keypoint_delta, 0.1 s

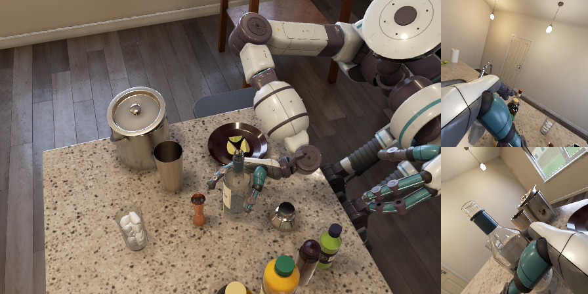R 34 980 650, -61 28 -74, -77 0 64, 112, tips 21 -8 153, 30 124 154, 5 124 154. L 327 659 483, -76 58 30, 44 12 89, 119, tips 21 13 152, 30 -130 154, 6 -130 154. Camera 1107, 0 76 65, 100 -1 0

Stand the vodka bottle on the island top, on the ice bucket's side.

R514494516t500500500i500499500m500500500 L500500500
